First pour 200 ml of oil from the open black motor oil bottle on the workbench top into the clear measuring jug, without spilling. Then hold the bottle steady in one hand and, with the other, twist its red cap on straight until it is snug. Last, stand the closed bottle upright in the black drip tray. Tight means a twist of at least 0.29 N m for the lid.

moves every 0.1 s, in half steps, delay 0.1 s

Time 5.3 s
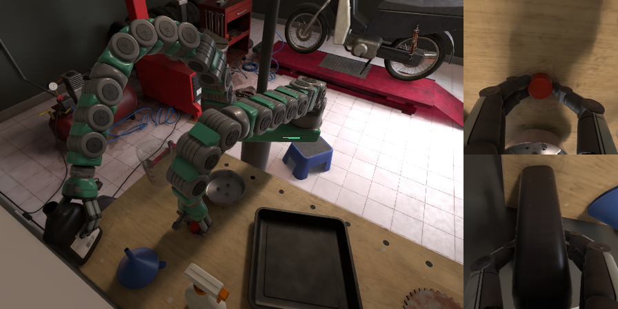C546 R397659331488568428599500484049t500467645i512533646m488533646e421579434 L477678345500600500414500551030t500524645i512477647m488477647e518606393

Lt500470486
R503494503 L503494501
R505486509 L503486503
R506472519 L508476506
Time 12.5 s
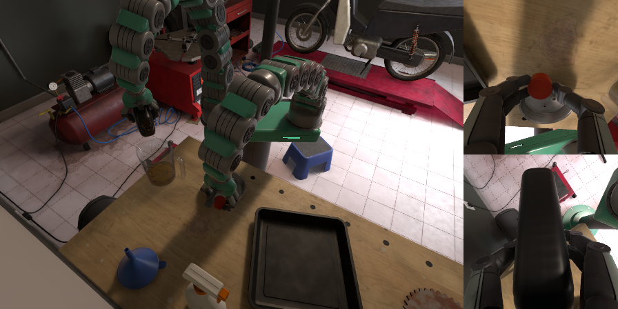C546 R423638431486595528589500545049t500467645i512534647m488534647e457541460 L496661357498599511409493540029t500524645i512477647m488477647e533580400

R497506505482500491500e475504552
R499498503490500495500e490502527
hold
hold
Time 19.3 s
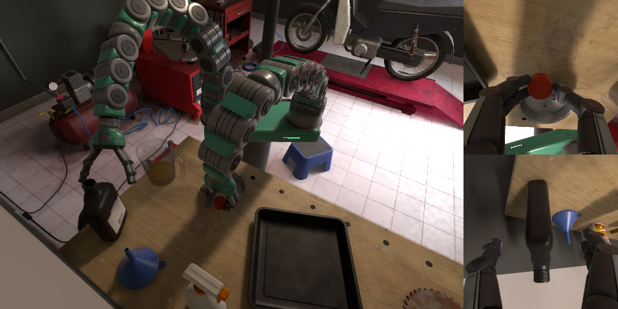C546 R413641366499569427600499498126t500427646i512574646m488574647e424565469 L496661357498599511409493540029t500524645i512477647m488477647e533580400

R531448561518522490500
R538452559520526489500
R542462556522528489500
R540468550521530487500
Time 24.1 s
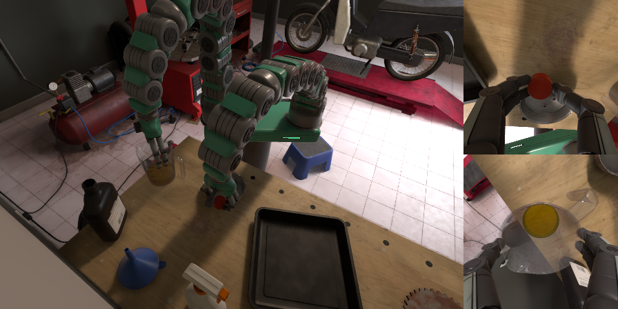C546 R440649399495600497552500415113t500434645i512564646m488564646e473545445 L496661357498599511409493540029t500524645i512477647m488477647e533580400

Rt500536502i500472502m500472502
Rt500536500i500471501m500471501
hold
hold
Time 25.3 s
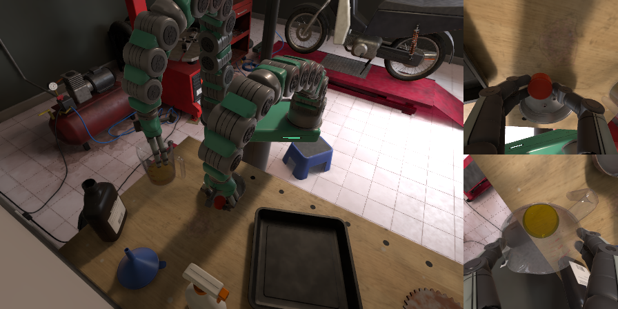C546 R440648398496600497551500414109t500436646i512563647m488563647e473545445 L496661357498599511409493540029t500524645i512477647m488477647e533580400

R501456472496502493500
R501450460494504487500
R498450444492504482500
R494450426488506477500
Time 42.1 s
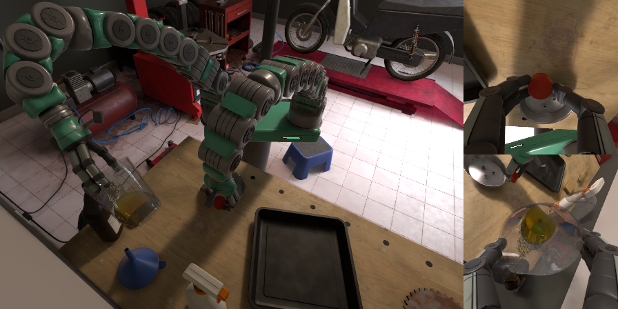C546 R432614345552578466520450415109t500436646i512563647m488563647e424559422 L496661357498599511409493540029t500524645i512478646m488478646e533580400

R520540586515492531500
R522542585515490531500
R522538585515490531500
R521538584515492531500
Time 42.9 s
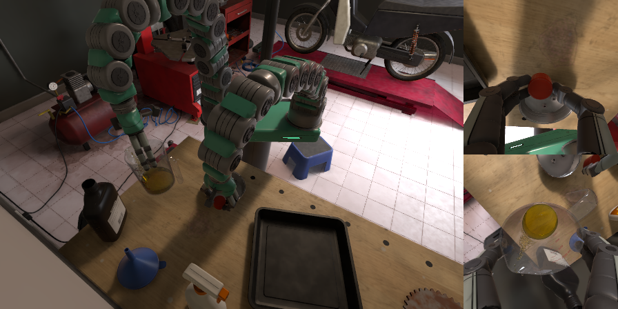C546 R440634384510599489546485413109t500436646i512563647m488563647e465542441 L496661357498599511409493540029t500524645i512478646m488478646e533580400

R504542575511492522500
R497540562510494518500
R497542543508496512500
R498534520
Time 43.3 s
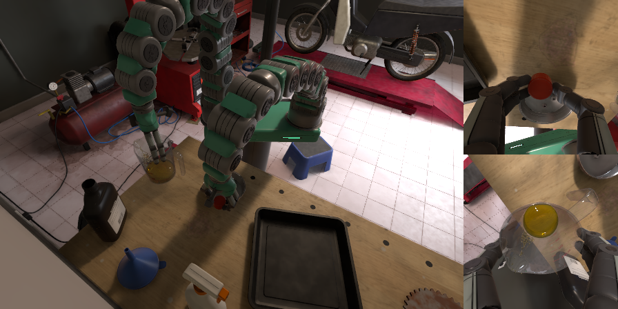C546 R440643397497600496552498414109t500436646i512563647m488563647e475544445 L496661357498599511409493540029t500524645i512478646m488478646e533580400

R501528508503500503500
R501520502501500502500
R499512498
R499504498500500500500
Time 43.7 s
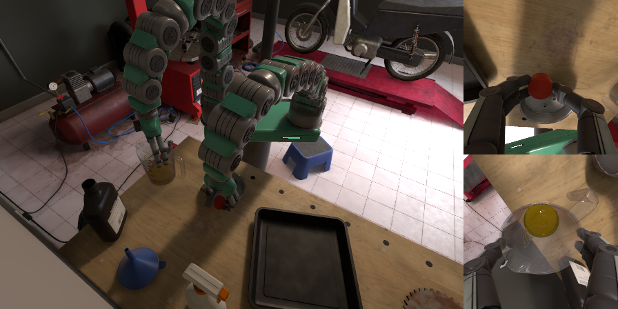C546 R440648399496600497552499414109t500436646i512563647m488563647e475545444 L496661357498599511409493540029t500524645i512478646m488478646e533580400

R500500500
hold
hold
hold
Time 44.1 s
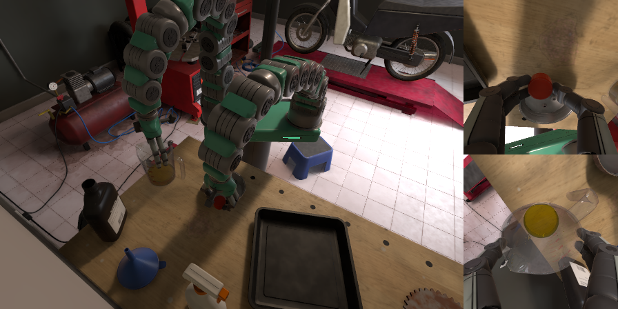C546 R440649398496600497552500414109t500436646i512563647m488563647e475546443 L496661357498599511409493540029t500524645i512478646m488478646e533580400

hold
hold
hold
hold
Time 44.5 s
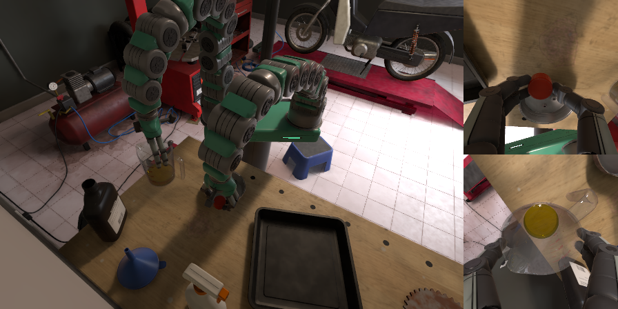C546 R440649398496600497552500414109t500436646i512563646m488563647e475546443 L496661357498599511409493540029t500524645i512478646m488478646e533580400

hold
hold
hold
hold
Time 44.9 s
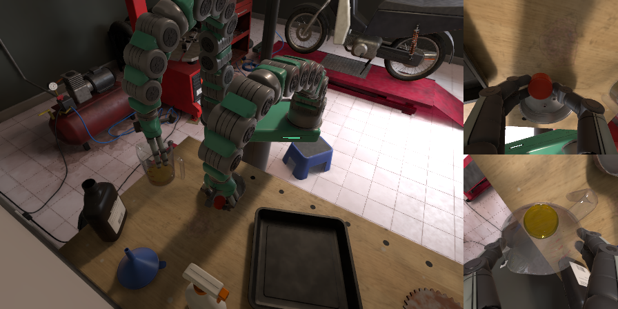C546 R440649398496600497552500414109t500437646i512563646m488563647e475546443 L496661357498599511409493540029t500524645i512478646m488478646e533580400

hold
hold
hold
hold
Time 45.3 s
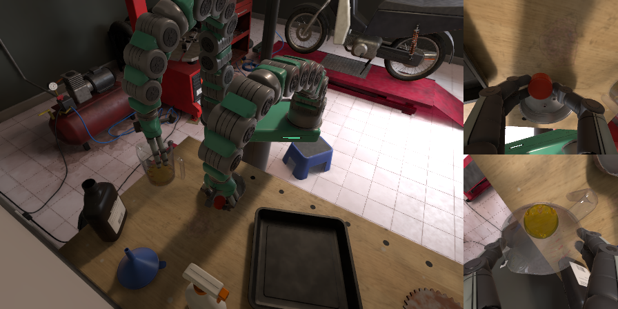C546 R440649398496600497552500414109t500436646i512563646m488563647e475546443 L496661357498599511409493540029t500524645i512478646m488478646e533580400

hold
hold
hold
hold
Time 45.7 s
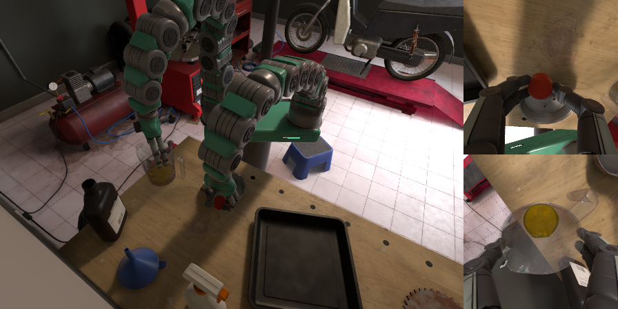C546 R440649398496600497552500414109t500436646i512563646m488563647e475546443 L496661357498599511409493540029t500524645i512478646m488478646e533580400

hold
hold
hold
hold
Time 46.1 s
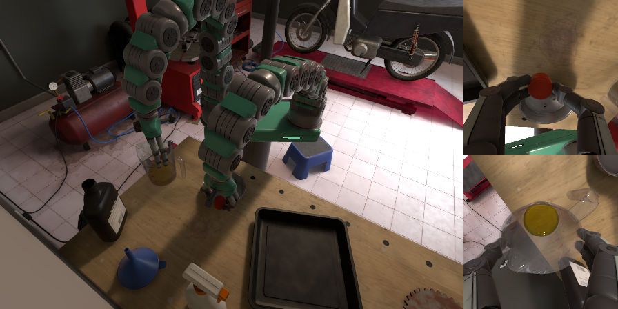C546 R440649398496600497552500414109t500437646i512563646m488563647e475546443 L496661357498599511409493540029t500524645i512478646m488478646e533580400

hold
hold
hold
hold
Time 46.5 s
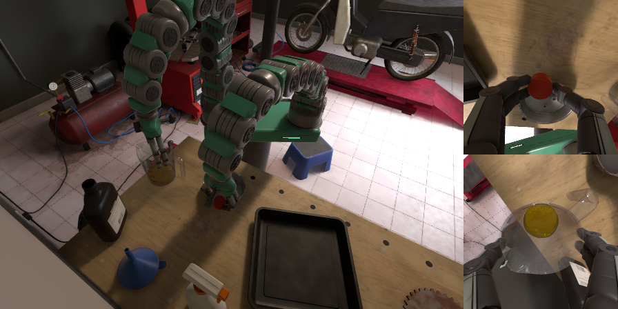C546 R440649398496600497552500414110t500436646i512563646m488563647e475546443 L496661357498599511409493540029t500524645i512478646m488478646e533580400

hold
hold
hold
hold
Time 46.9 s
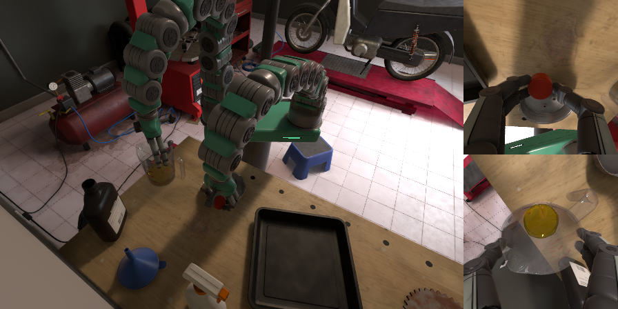C546 R440649398496600497552500414110t500437646i512563646m488563647e475546443 L496661357498599511409493540029t500524645i512478646m488478646e533580400

hold
hold
hold
hold
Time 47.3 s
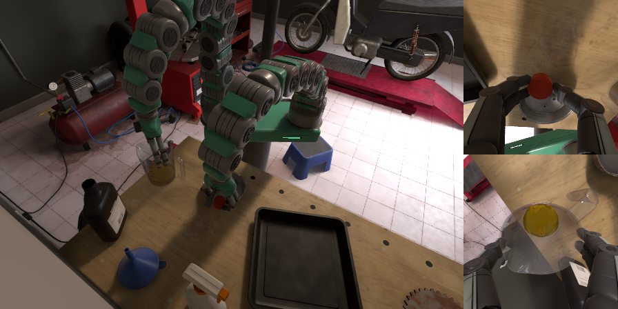C546 R440649398496600497552500414110t500436646i512563646m488563647e475546443 L496661357498599511409493540029t500524645i512478646m488478646e533580400

hold
hold
hold
hold
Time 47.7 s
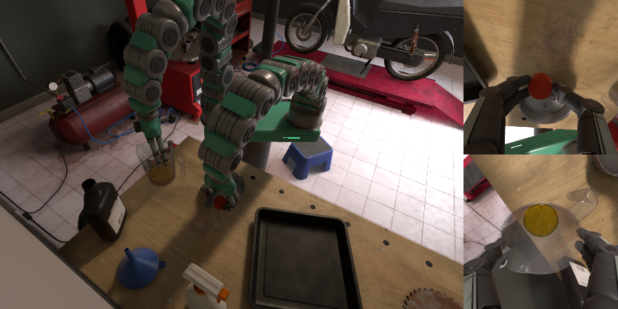C546 R440649398496600497552500414110t500436646i512563646m488563647e475546443 L496661357498599511409493540029t500524645i512478646m488478646e533580400

hold
hold
hold
hold
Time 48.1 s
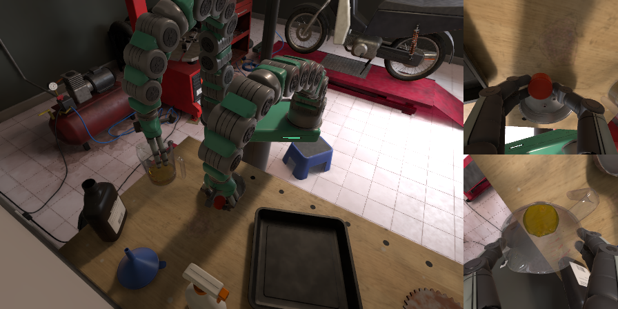C546 R440649398496600497552500414110t500436646i512563646m488563647e475546443 L496661357498599511409493540029t500524645i512478646m488478646e533580400

hold
hold
hold
hold
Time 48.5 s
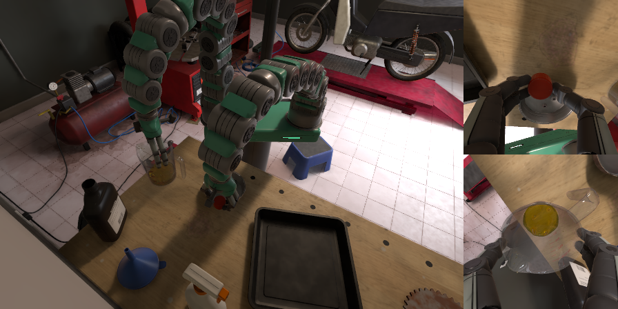C546 R440649398496600497552500414109t500436646i512563646m488563647e475546443 L496661357498599511409493540029t500524645i512478646m488478646e533580400

hold
hold
hold
hold
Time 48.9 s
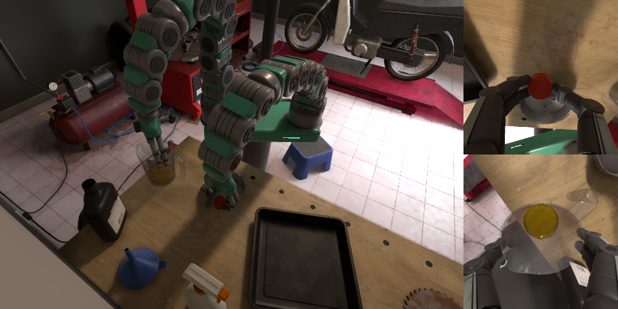C546 R440649398496600497552500414109t500436646i512563646m488563647e475546443 L496661357498599511409493540029t500524645i512478646m488478646e533580400

hold
hold
hold
hold
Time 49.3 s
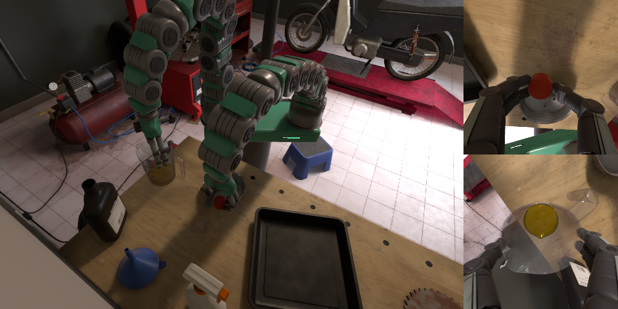C546 R440649398496600497552500414109t500436646i512563646m488563647e475546443 L496661357498599511409493540029t500524645i512478646m488478646e533580400

R500500500
R500504500t500528502i500479502m500477502
Rt500509501i500493501m500492501
Rt500499500i500501500m500501500
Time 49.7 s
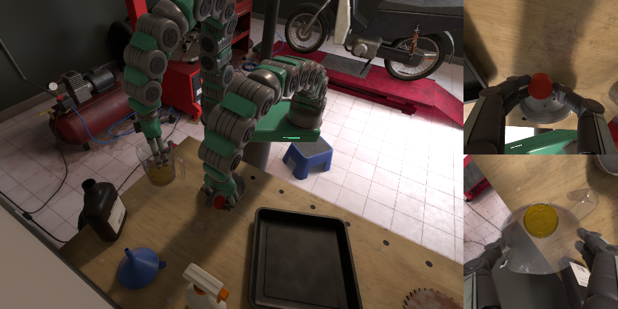C546 R440649398496600497552500414110t500436646i512564646m488564646e475546443 L496661357498599511409493540029t500524645i512478646m488478646e533580400

Ri500501500m500501500 Li500525489m500525490
Rt500498501i500501501m500501501
Rt500498501i500501501m500501501
Rt500494500i500505500m500504500
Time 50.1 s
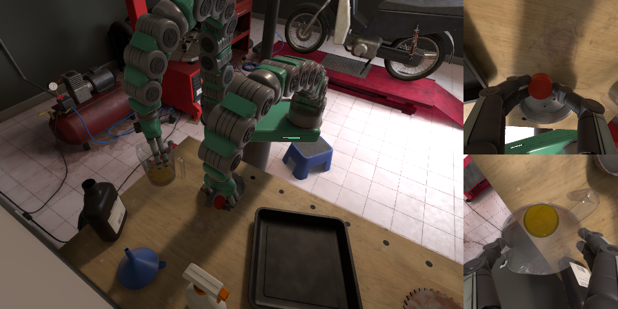C546 R440649398496600497552500414116t500434646i512567646m488567646e475546443 L496661357498599511409493540029t500525645i512478646m488478646e533580400

Rt500491499i500508500m500508500
Rm500506500
Rt500496500i500503500
hold
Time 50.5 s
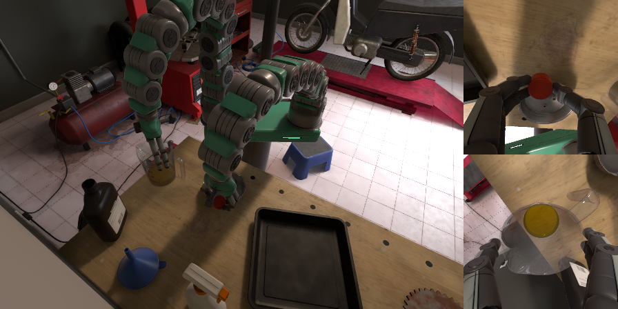C546 R440649398496600497552500414126t500425645i512575646m488574646e475546443 L496661357498599511409493540029t500525645i512478646m488478646e533580400

hold
hold
hold
hold
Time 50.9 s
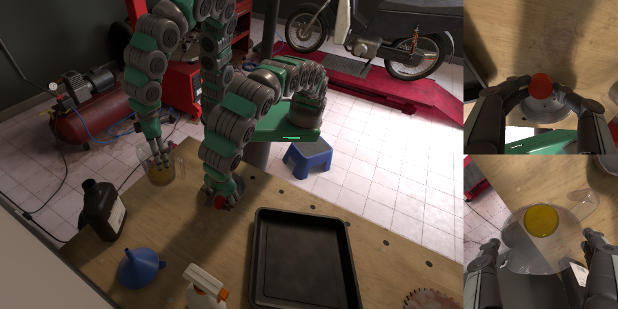C546 R440649398496600497552500414126t500425646i512574646m488574646e475546443 L496661357498599511409493540029t500525645i512478646m488478646e533580400

hold
hold
R500496500
R500490500
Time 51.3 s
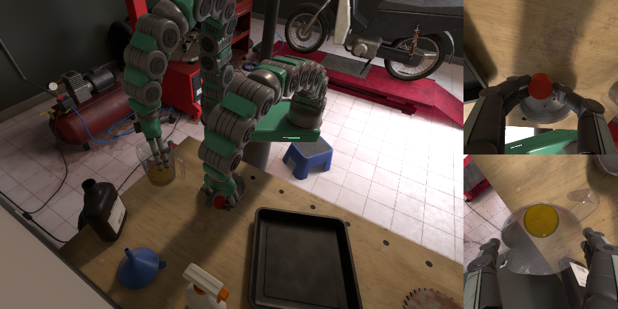C546 R440649398496600497552500414126t500425646i512574646m488574646e475546443 L496661357498599511409493540029t500525645i512478646m488478646e533580400

R500478500
R500468500
R497458497499498503500
R495454497497494503500t500503500i500497500m500497500
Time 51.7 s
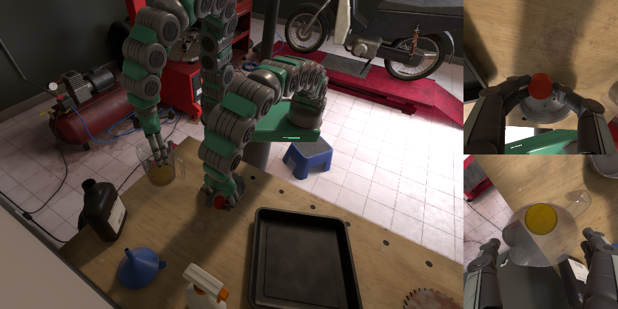C546 R439643398495600497552500415126t500425646i512574646m488574646e476543446 L496661357498599511409493540029t500525645i512478646m488478646e533580400

R492456494493488504500t500509500i500491500m500491500
R489464491487482506500t500512500i500488500m500488500
R483474487484478509500t500511500i500488500m500488500
R482482485480474511500t500508500i500488500m500489500
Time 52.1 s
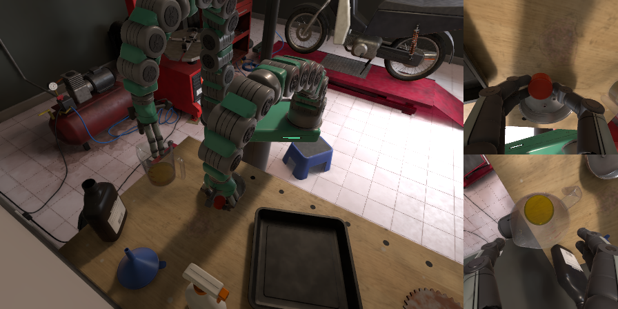C546 R437635396492599488562495422108t500436646i512562647m488562647e476540452 L496661357498599511409493540029t500525645i512478646m488478646e533580400

R480486484478470511500t500507500i500488500m500488500
R480484484478470511500t500505500i500495500m500495500
R477482482477472514500t500506500i500495500m500495500
R478484484477470514500t500507499m500497500
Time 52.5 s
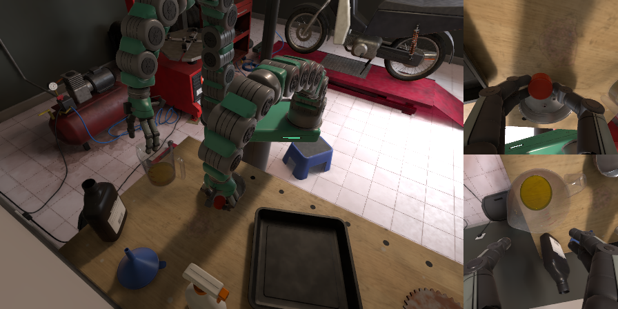C546 R432631392488595470578491438092t500444646i512553647m488553647e471538462 L496661357498599511409493540029t500525645i512478646m488478646e533580400

R477486482478470511500t500503500i500493500m500493500
R477488482478472511500t500498500i500499500m500498500
R475490481479472513500t500501500e458510539
R473494477479470513500t500510500i500494500m500494500e451516535
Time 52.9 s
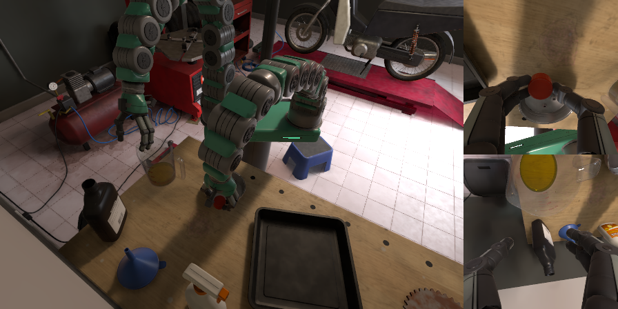C546 R427628388488588453590490458086t500446646i512549647m488549647e461540471 L496661357498599511409493540029t500525645i512478646m488478646e533580400

R469504470477470512500t500502500i500501500m500501500
R466518461477472512500t500501500
R463532451477472514500
R459540446479472513500
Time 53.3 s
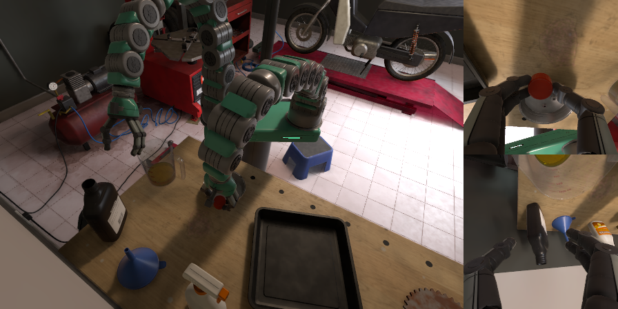C546 R420631379493578438598494480082t500450646i512549647m488549647e445548475 L496661357498599511409493540029t500525645i512478646m488478646e533580400

R462542449480476511500
R467536456482480510500
R477528468487484506500t500499500
R485516480491490505500
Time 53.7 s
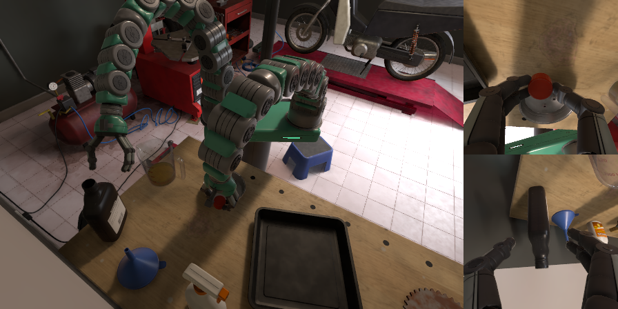C546 R414638370498570429600498496083t500450646i512550647m488549647e431558474 L496661357498599511409493540029t500525645i512478646m488478646e533580401

R492508490
hold
hold
hold
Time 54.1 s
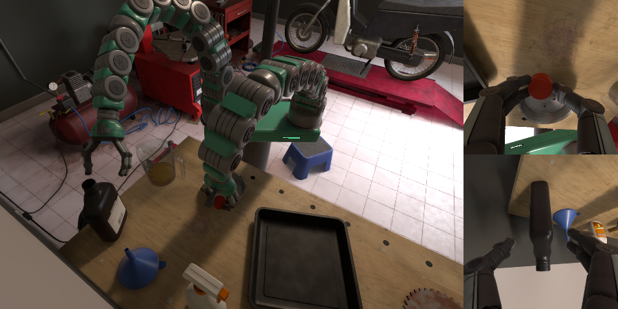C546 R412639368499568427600500499083t500449646i512550647m488549647e426563474 L496661357498599511409493540029t500525645i512478646m488478646e533580400

hold
R501508496
R500516487
R501528477
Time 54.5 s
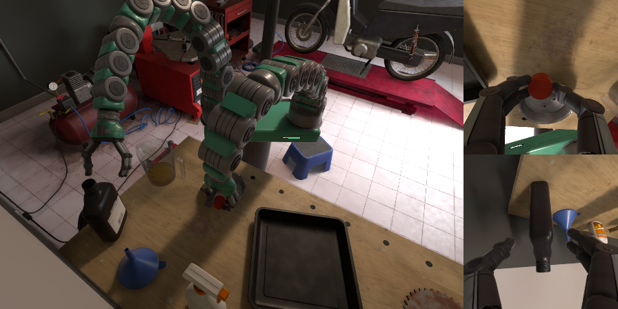C546 R412640367499568427600500498083t500449646i512550647m488549647e426563473 L496661357498599511409493540029t500525645i512478646m488478646e533580400

R499538466
R501546458
R499546452498500501500t500503500i500497500m500498500
R498546450t500509500i500492500m500492500
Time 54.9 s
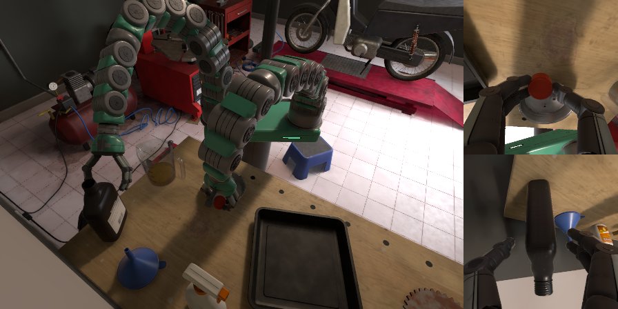C546 R412649360500568427600500499083t500449646i512550647m488549647e423567465 L496661357498599511409493540029t500525645i512478646m488478646e533580401

R498542454t500501500i500499500m500499500
R501532464t500508499i500494500m500494500
R501524472t500498500i500498500m500498500
R501518483t500501500i500495500m500495500
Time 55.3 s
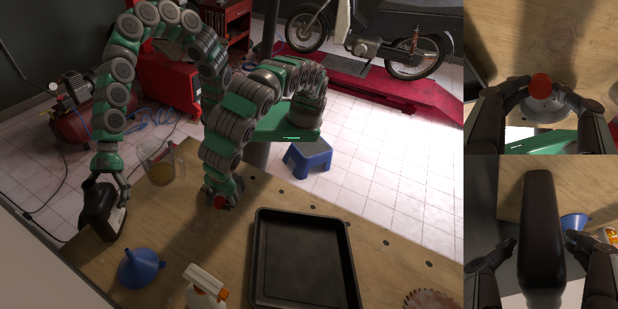C546 R412657350500568427600500499071t500456646i512544647m488544647e420575453 L496661357498599511409493540029t500525645i512478646m488478646e533580400

R501512489t500502500i500495500m500495500
Ri500495500m500495500
Rt500504500i500495500m500495500
Rt500505500i500495500m500495500
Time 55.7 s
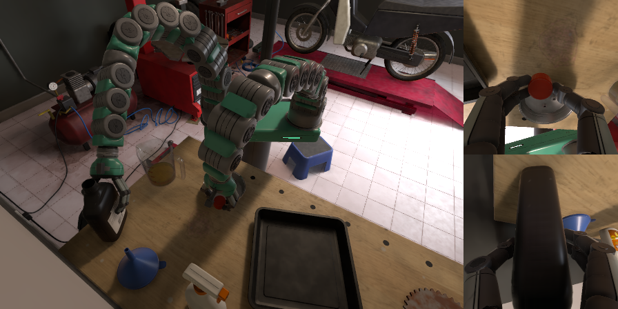C546 R412659349499568427600500499064t500457646i512539647m488539647e420576452 L496661357498599511409493540029t500525645i512478646m488478646e533580400

Rt500505500i500495500m500495500
Rt500505500i500495500m500495500
Rt500505500i500495500m500499500
Rt500505500i500500499
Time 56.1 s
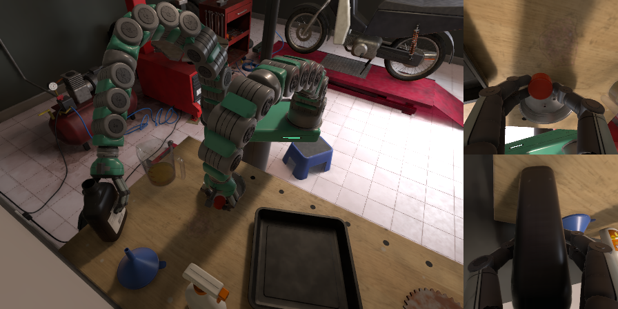C546 R412659349499568427600500499055t500463646i512535647m488535647e420576452 L496661357498599511409493540029t500525645i512478646m488478646e533580400

Rt500501500i500499500m500499500
Rt500512497i500489498m500489498
Rt500523493i500479495m500479495
Rt500531489i500473493m500473493
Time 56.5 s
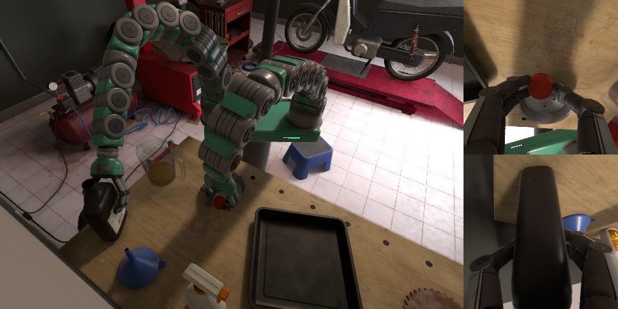C546 R412659349499568427600500499051t500466645i512534646m488534647e420576452 L496661357498599511409493540029t500525645i512478646m488478646e533580400

hold
R500498500t500531489i500474493m500474493
R500494500
R500488500
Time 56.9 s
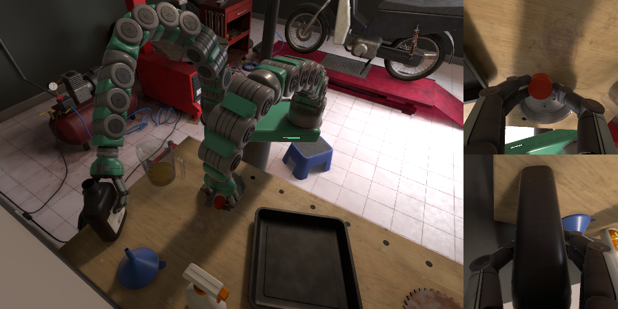C546 R412659349499568427600500499049t500466645i512533646m488533646e420576452 L496661357498599511409493540029t500525645i512478646m488478646e533580400

R506478498498498501500
R512470498498496501500 L500498500
R525462498499492503500 L503492501498496501500t500470487i500524490
R538456494497488503500 L507486502496494501500
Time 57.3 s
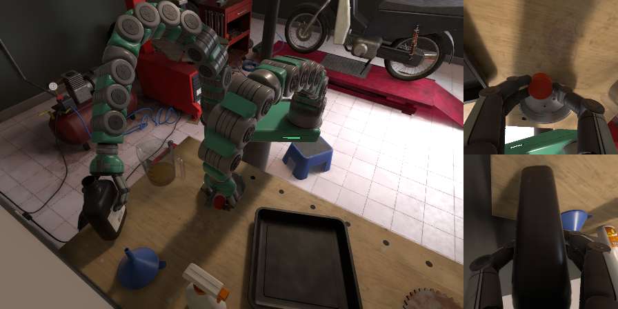C546 R415653348501567426600501502049t500466645i512533646m488533646e422573453 L496661357497599510408493539029t500524645i512478646m488478646e533579401

R556454490495484504500 L511474503496490499500
R568454488493482504500 L514464504494484500500
R580458488493480504500 L519452506492478501500
R592464491494480502500 L524440509490474501500
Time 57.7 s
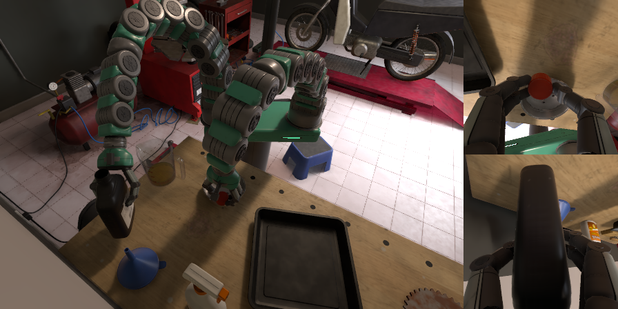C546 R427645346507565424599504512049t500466645i512533646m488533646e425570454 L498655358496600506405495531029t500524645i512478646m488478646e535575404

R597474493494482502500 L526426508487470500500
R600480496494484502500 L528422510487468500500
R602486502496488501500 L530420509487466500500
R604490508496492501500 L530418509485466501500
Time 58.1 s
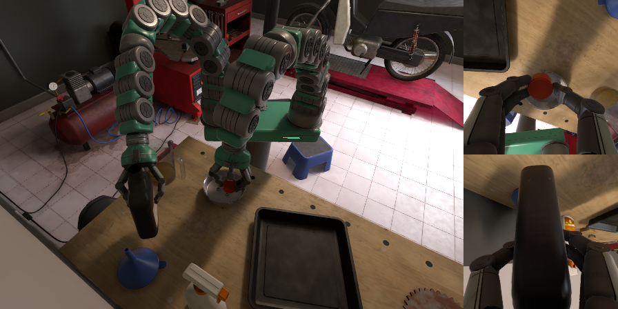C546 R448640344515563423597506524049t500466645i512533646m488533646e432567453 L504639360495600496401496509029t500524645i512478646m488478646e541562413

R604494510498494501500 L528422508485466501500
R602498510498496501500 L528420510485466501500
R604500510498496501500 L530422509487466500500
R607500513498494501500 L530420509487466500500
